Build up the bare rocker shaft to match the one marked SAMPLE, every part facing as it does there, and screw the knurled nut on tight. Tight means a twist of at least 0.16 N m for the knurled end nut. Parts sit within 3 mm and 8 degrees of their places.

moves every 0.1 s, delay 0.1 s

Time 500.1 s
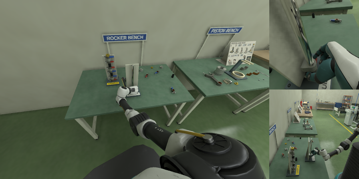C546 R499664412488571569598499518029t515516625i515576626m506544571r490541563l478540557e511618302 E474544

R505481479499499500500t500484500i500517500m500500502r500500502
R511478476497498499500t500473499i500527499
R524481489491492498500t500477498i500523498l501500501
R537488507485486496500
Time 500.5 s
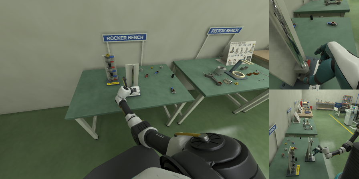C546 R504657404485576564597499524066t515492624i515602625m506544574r490541566l478539559e515626293 E474544

R545492519483480495500
R545493520484475496500
R545493516487471496500
R546495511491469496500
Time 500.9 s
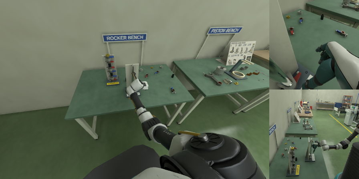C546 R520655410474587541587502550071t515489623i515606624m506544574r490541566l479539559e527626299 E474544

R544501504495472497500
R539505498498478499500
R528507494500486500500
R517505494501492500500
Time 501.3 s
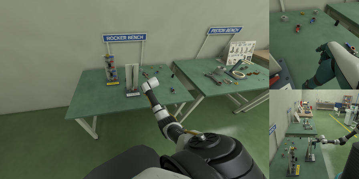C546 R538657411465591524562503578071t515489623i515606624m506544574r490541566l479539559e553625301 E474544

R507503496
hold
hold
R500498499
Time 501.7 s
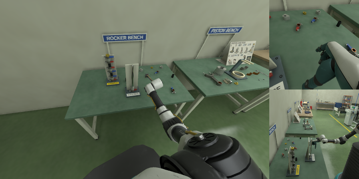C546 R540659411465590524560503580071t515489623i515606624m506544574r490541566l479539559e556625299 E474544

hold
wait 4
B500498500
B502489500
B505476500
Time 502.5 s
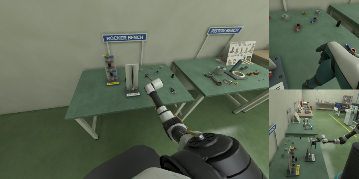C546 R540658411465590524560502580071t515489623i515606624m506544574r490541566l479539559e557625301 E474544

B508463500
B510454499
B510451499
B509454499
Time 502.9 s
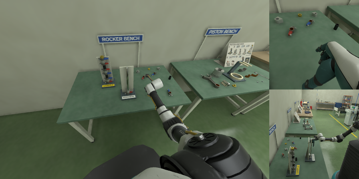C546 R540659411465590524560503580071t515489623i515606624m506544574r490541566l479539559e554625298 E474544

B508462500
B506474500
B503487500
hold
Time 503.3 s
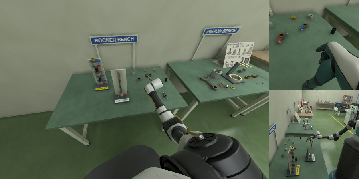C547 R538659410464590524560503580071t515489623i515606624m506544574r490541566l479539559e553625298 E474544

hold
hold
hold
hold
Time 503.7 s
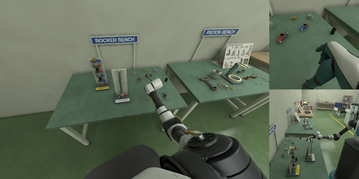C546 R540658411465590524560502580071t515489623i515606624m506544574r490541566l479539559e556626300 E474544

hold
hold
hold
hold
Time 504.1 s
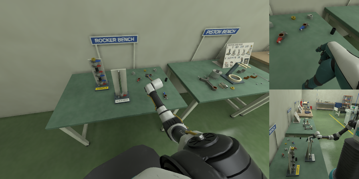C546 R540659411465590524560503580071t515489623i515606624m506544574r490541566l479539559e556625299 E474544

hold
hold
hold
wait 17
R507499498499496499500
